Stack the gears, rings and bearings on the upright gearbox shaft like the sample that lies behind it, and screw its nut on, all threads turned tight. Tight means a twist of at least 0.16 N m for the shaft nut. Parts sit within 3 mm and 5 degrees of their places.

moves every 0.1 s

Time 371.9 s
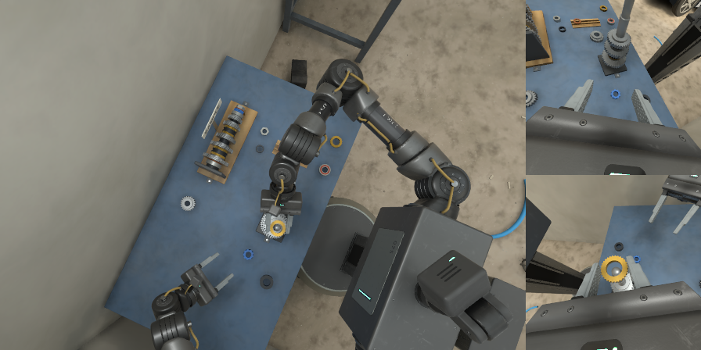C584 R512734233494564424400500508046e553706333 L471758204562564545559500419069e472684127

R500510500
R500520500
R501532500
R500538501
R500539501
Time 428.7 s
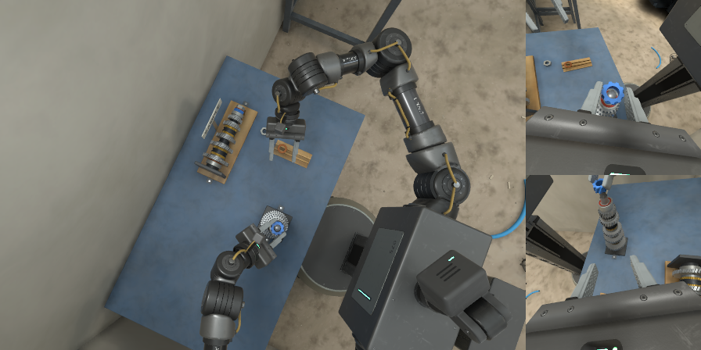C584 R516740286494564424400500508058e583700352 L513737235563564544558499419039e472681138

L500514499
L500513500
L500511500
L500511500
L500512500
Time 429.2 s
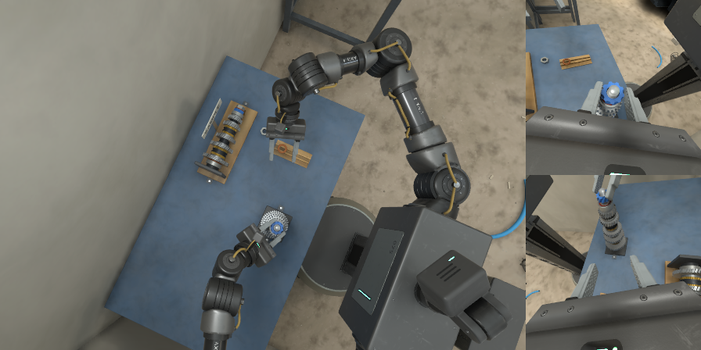C584 R516740286494564424400500508058e583700352 L513743235563564544558500418039e471684139

L500509500
hold
hold
L500500500500499500513
hold
L500500500500500500500
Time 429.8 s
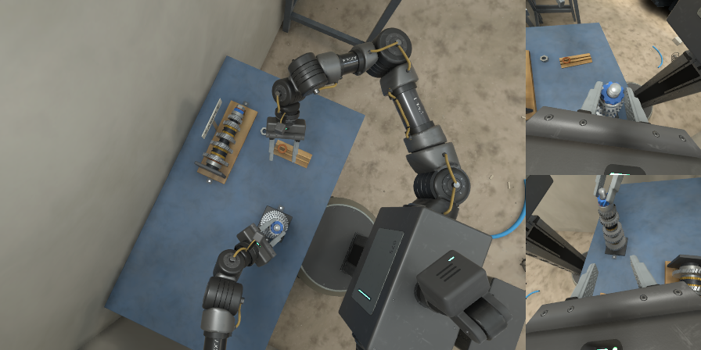C584 R516740286494564424400500508058e583700352 L513745235562564545559500419044e470686139

hold
R500503501500502500500 L498499498
R500515505500510500500 L486496489
R501530510500521500496 L471492479
R501542515500529500500 L459489471
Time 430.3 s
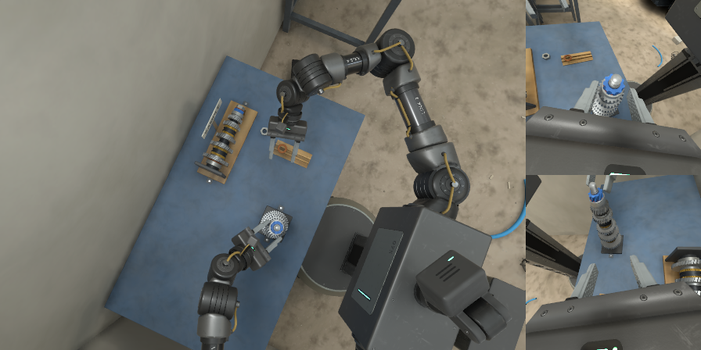C584 R516746288484565425402500521058e590705354 L508743231562564545558500419052e471684135

R502547517500533500500 L455489467
R502549519500535500500 L453490465e507487475
R502549520500536501500 L452492465e507485481
R502550520500536501500 L451493465e507484487
R502550520500536501500 L453494466
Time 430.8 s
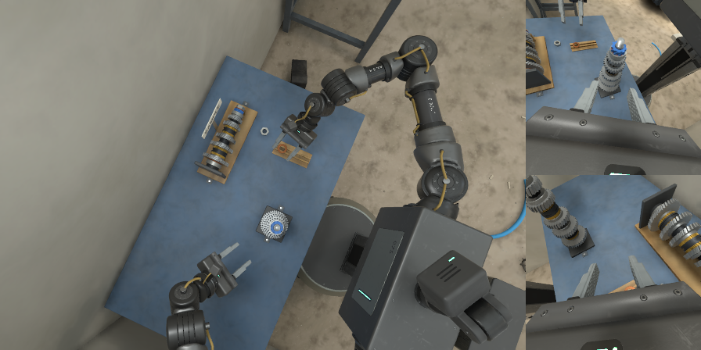C584 R517768296449565443426500567054e613719357 L487739216562564545559500419052e474679124

R503550522500536500500 L458496470
R504549522500535500500 L466497475
R505544520500531500500 L480499485
R504536516500525500500e506519495 L492499495
R503522509500515500500
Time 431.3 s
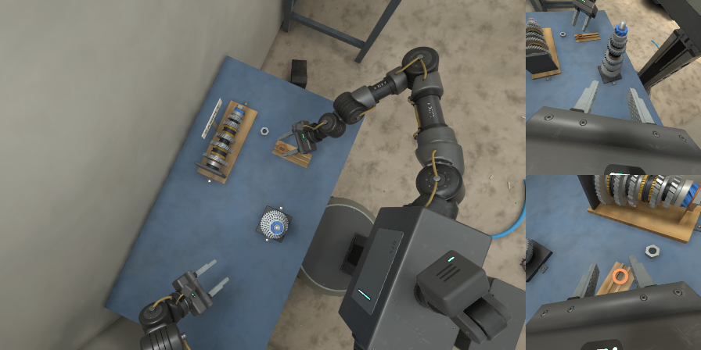C584 R519792307426565482477500597054e621730354 L470737204562564545558500419052e476674124

R501509504
hold
hold
hold
R500510499
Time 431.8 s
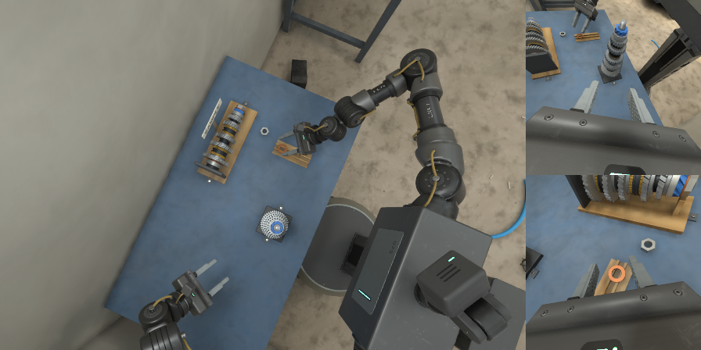C584 R519795308425564486482500598054e621731354 L470737204562564544558500419052e476674124

R499519499
R499524499
R499520500
R501513499
hold
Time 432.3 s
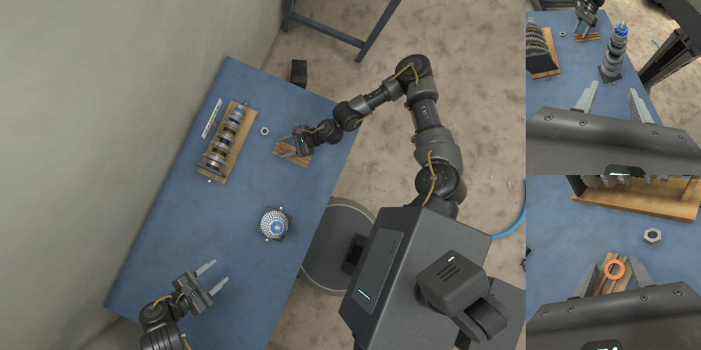C584 R519804307425564486482500598054e620736352 L470737204562564544558500419052e476674124

hold
R500499500500501500468
hold
R500500500
R500500500
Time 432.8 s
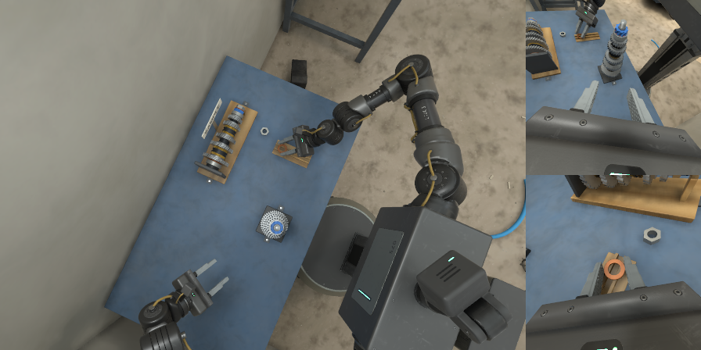C584 R519804307425564487483500598036e620737352 L470737204562564544558500419052e476674124

hold
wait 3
R500485499500499500500
R499470496500497500500
R498459486500492500500
R497457476500486500500
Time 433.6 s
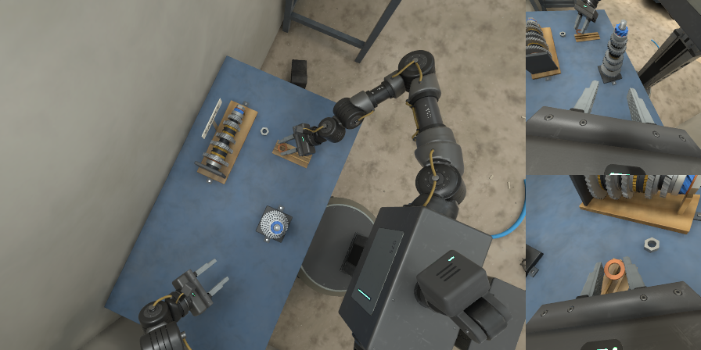C584 R518794305425564483478500598036e620732354 L470737204562564544558500419052e476674124

R497457469500482500500
R496457466500480500500
R496459465500479500500e475481503
R496459465500479500500e473480503
R497459465500479500500
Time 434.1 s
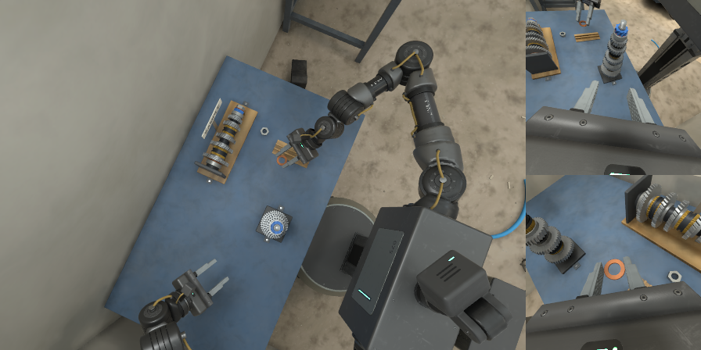C584 R517773289435564460447500585036e611722356 L470737204562564544558500419052e476674124

R498459464500479500500
R497459465500479500500
R497459466500479500500
R497459467500479499500
R498459466500479499500
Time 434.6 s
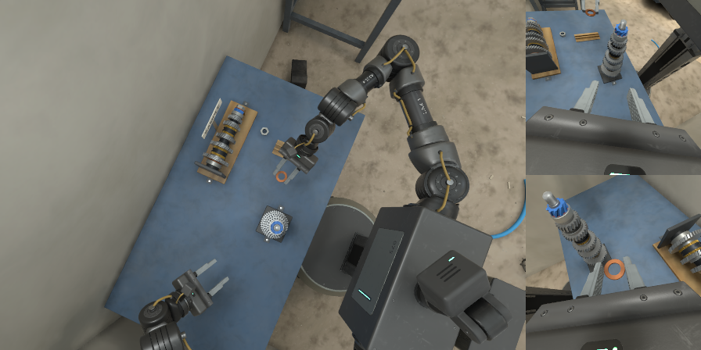C584 R515753272453564439421500561036e594713355 L470737204562564544558500419052e476674124

R499458466500479500500
R499460466499479500500e463475489
R498463463499479500500
R497469459500480500500
R495481452500481500500
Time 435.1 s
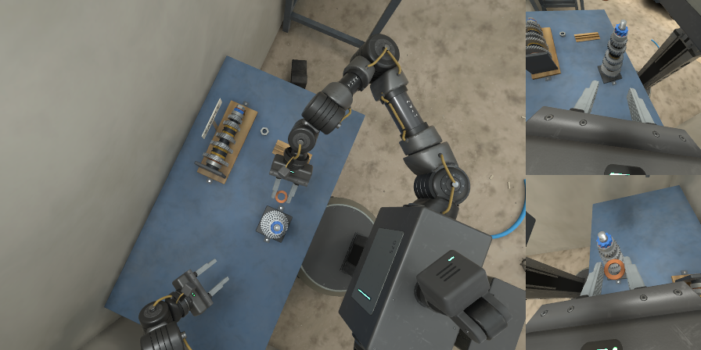C584 R515735256476564427405500532036e574702347 L471737204562564544558500419052e476674124

R494494447500483500500
R494504450500486500500
R496508460500490501500
R498507477
R500503492
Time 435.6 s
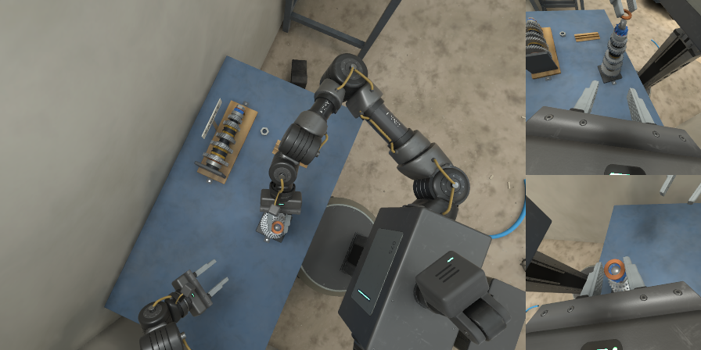C584 R512735232494565424400500507036e554701334 L470737204562564545558500419052e476674124

R500500500499500500500
hold
hold
R500506500
R500512500
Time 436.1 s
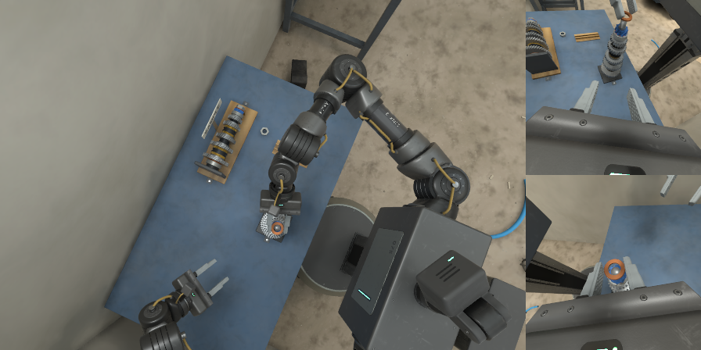C584 R512735232494564423400500507036e554702334 L470737204562564544558500419052e476674124

R501515501
R501514501
R500512500
R500509500
R500505500
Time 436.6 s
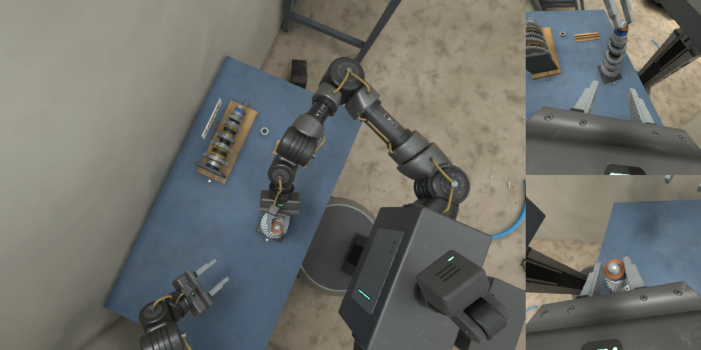C584 R512742233494564423400500507036e555706334 L470737204562564544558500419052e476674124

hold
hold
hold
R500501500500500500516
hold
hold
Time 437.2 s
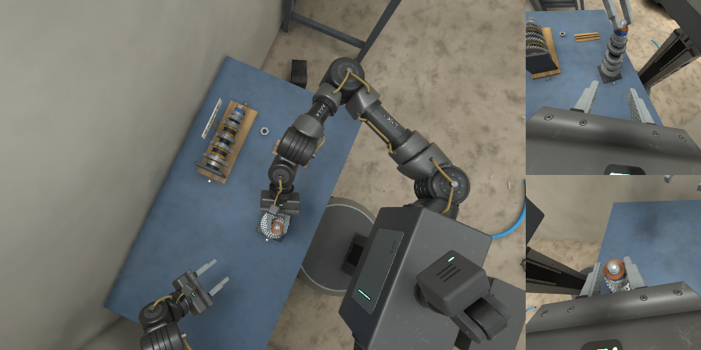C584 R512742233494564423400500508045e555707335 L470737204562564544558500419052e476674124

hold
hold
hold
R501496509501500500500
R502492525
R501493541503502500497
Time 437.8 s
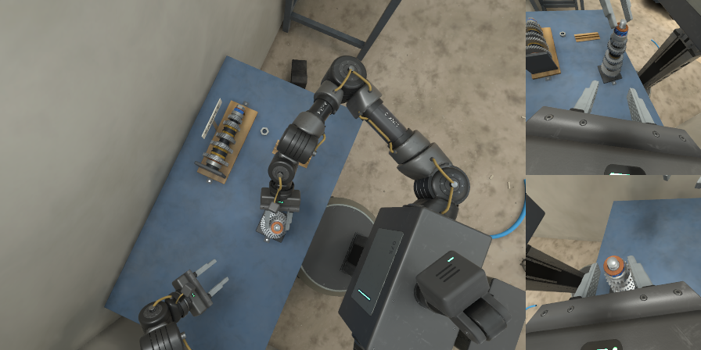C584 R512741236494565424400500508050e557705337 L470737204562564545558500419052e476674124

R500501552506504499500e528484520
R497514555510507498500
R494526553513508498500
R493535549514509498500
R493538548515510497500
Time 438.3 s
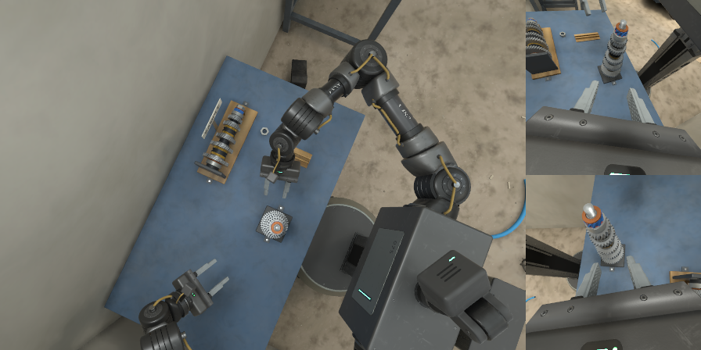C584 R510749262488576436402500519047e568701344 L470737204562564544558500419052e476674124

R494539548515510496500
R494539549516510496500
R494538548515510496500
R494538548515510495500
R494538548515510494500
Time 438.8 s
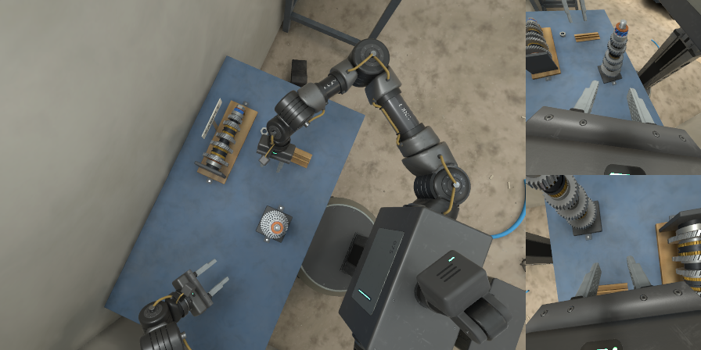C584 R507768286485590460406500535047e570702345 L470737204562564544558500419052e476674124

R494538548515510494500
R495537547514510494500e492499496
R495537547514510494500e489495494
R495536548514510493500
R495536548514510492500
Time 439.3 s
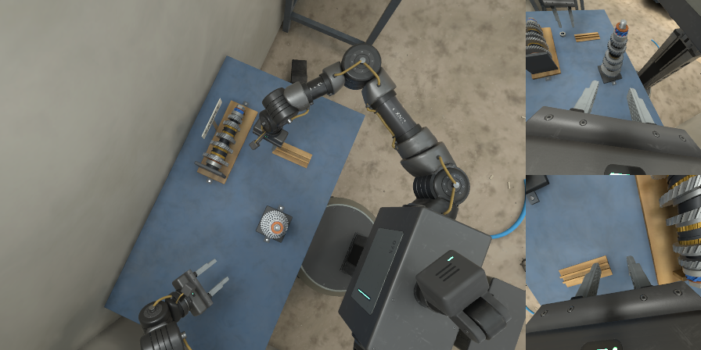C584 R505787310491598485414500551047e565702342 L470737204562564545558500419052e476674124

R496534543512509493500
R496529537510508494500
R498519526507506496500
R499509512504503498500
hold
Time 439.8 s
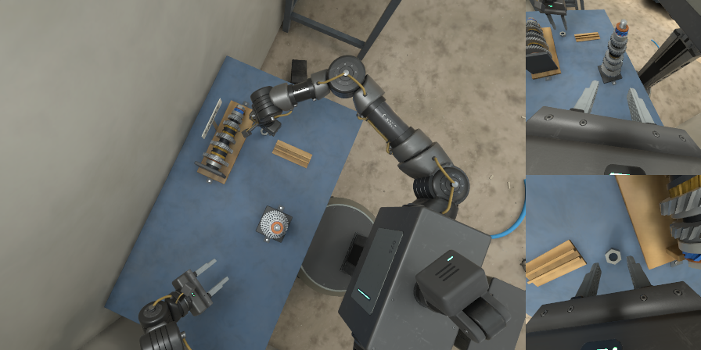C584 R503799326500600499421500561047e559707338 L470737204562564544558500419052e476674124

hold
hold
hold
hold
R499510500500501500500
R499519499500502500500
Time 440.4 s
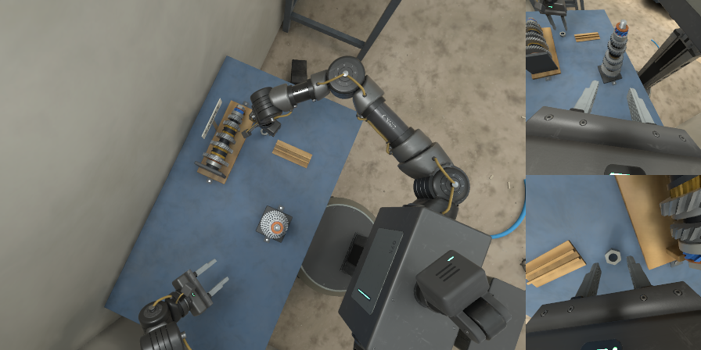C584 R503800326500600500421500561047e558708337 L470737204562564544558500419052e476674124

R500524499
R500520500500501500500
R500512500
R500504500
hold
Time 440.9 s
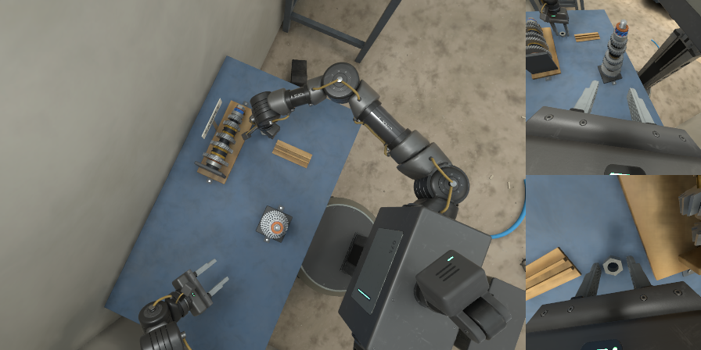C584 R503808326500600500422500562047e557713336 L470737204562564544558500419052e476674124

R500500500500500500467
hold
hold
hold
hold
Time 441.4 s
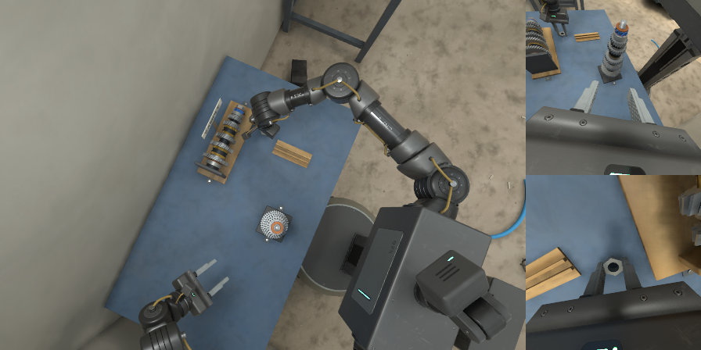C584 R503808326500600500422500562029e557713336 L470737204562564544558500419052e476674124

hold
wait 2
R501482495500498500500
R501464489500494500500
R502452478500487500500e500460501 Le499500500
R504453467500481500500e496453496
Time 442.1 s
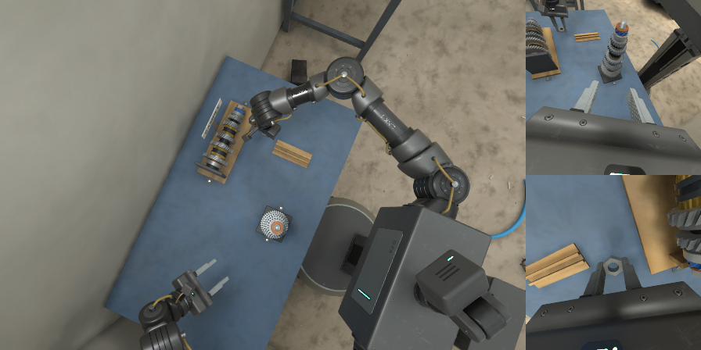C584 R503797322500600500417500556029e557705337 L470737204562564544558500419052e476674124

R504454459500476500500e493453491
R505457457500475499500e492461488
R504457456500474499500e491459484
R505458456500474499500e491458481
R505458456499474499500e492459479
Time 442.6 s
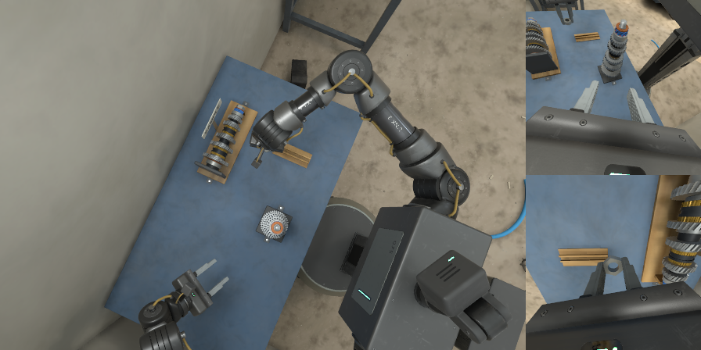C584 R505777303500600501402500521029e554683330 L470737204562564544558500419052e476674124

R505458456499474500500
R504458456500474500500
R504457456500474500500
R504458456500474499500e496459469
R505457456500474499500e498458467
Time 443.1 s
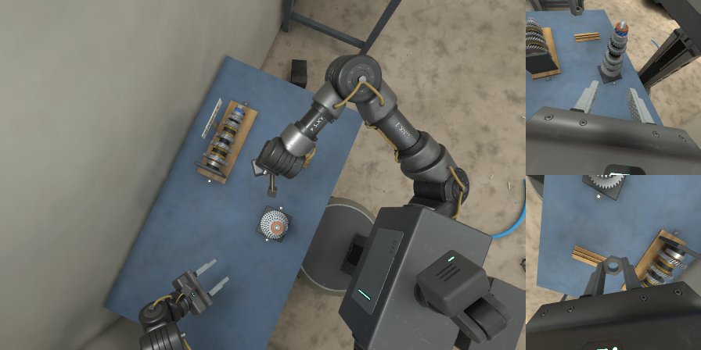C584 R507754279500600500404500472029e551665319 L470737204562564544558500419052e476674124

R505457456500474499500e500461467
R504459455499474500500e500468469
R504462454499475500500
R505468452500475500500
R505481447500478500500
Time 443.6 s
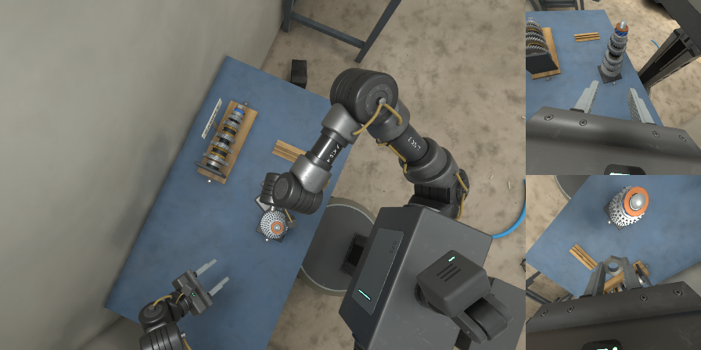C584 R510735256500600500426500433029e550648301 L470737204562564544558500419052e476674124

R505495444500481500500
R505505449500485499500
R504509460499490500500
R503508477499495500500
hold
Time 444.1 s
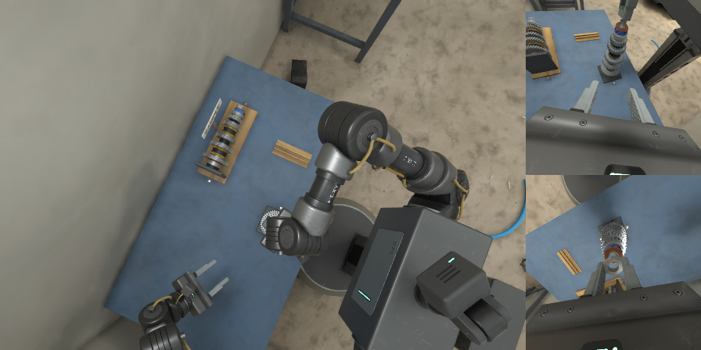C584 R512736234500600500443500418029e544648286 L470737204562564545558500419052e476674124

R500500500
R500499501
hold
R500502500
R500506500
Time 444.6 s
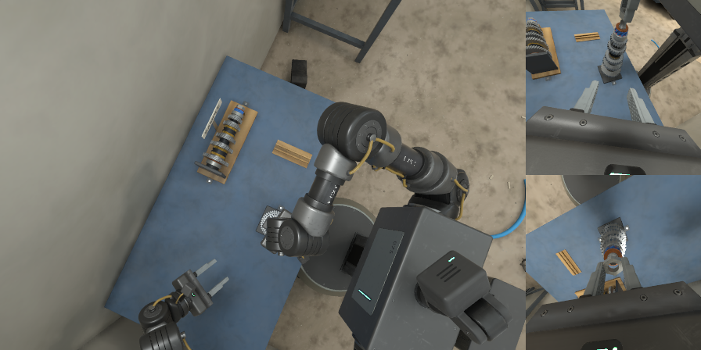C584 R512736234500600500443500418029e544648286 L470737204562564544558500419052e476674124

R500510501
R500510501
R500509500
R500508500
R500505500500512500500
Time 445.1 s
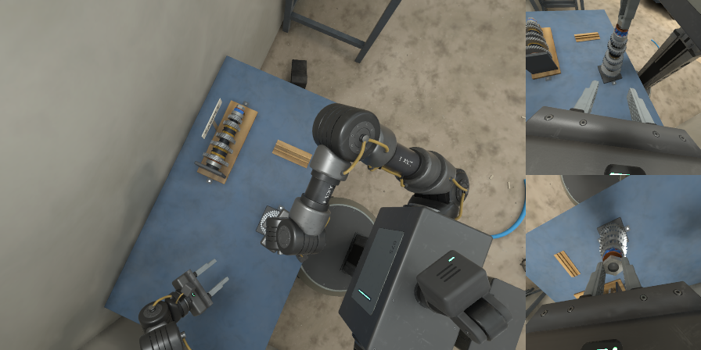C584 R512740234500600500443500418029e542651286 L470737204562564544558500419052e476674124

R500502500500534500500
R500502500500553500500
R500502500500561500500
R500502500500562500500e497507503
R500502500500562500500e501499499
